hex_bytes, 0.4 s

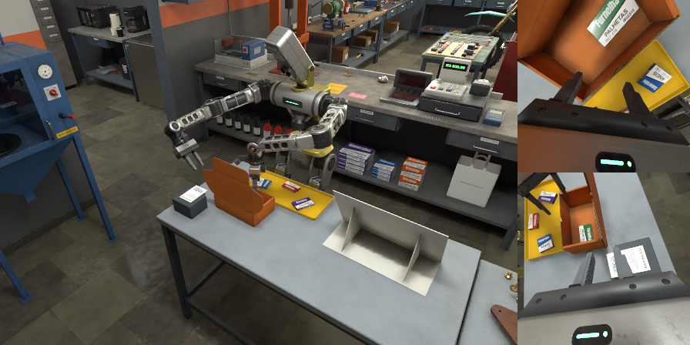R -310 881 1371, 54 72 -43, -62 0 -78, 34. L -37 962 1330, 0 100 0, 13 0 99, 74. Base. Camera 1883, -2 56 83, 100 3 0

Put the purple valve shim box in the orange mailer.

800800800800800800B043B783C89B80881555654D800800800
